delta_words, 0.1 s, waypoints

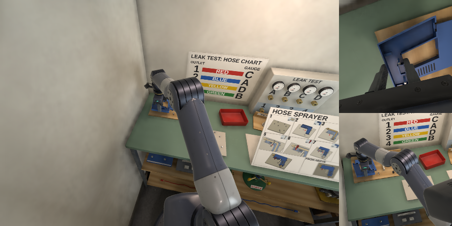R -55 645 630, 0 100 0, 20 0 98, 37. Base. Camera 1527, 0 74 67, 100 0 0

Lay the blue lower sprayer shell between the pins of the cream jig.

R up 5 tipaway 0 close 37 B500500500
